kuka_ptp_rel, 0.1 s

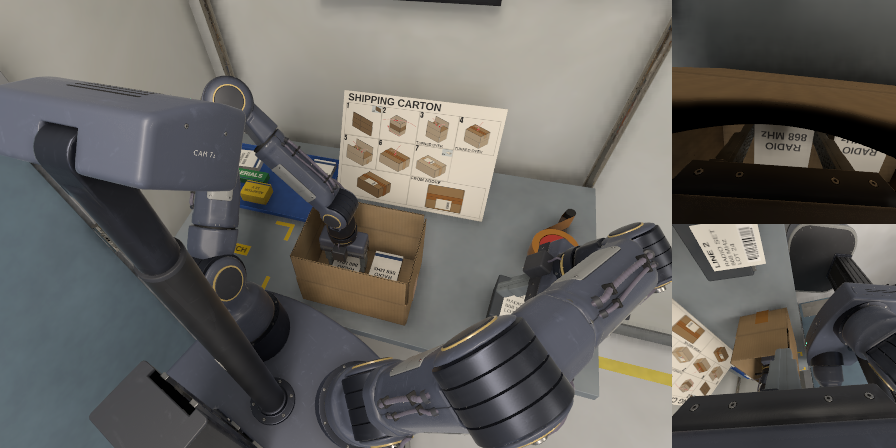R joints 39 2 18 101 11 88 58, 331 -279 1151, -10 57 -82, -98 -17 0, 0. L joints 7 46 31 125 -67 45 97, 344 93 888, 0 0 -100, 32 -95 0, 75. Torso joints 570. Base. Camera -87 -313 1832, 43 43 -79, 60 -80 -10

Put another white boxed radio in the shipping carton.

L: PTP_REL {A1 -0.03, A2 0.11, A3 -0.09, A4 -0.03, A5 -0.12, A6 -0.07, A7 0.09}
L: GRIP(83.2)
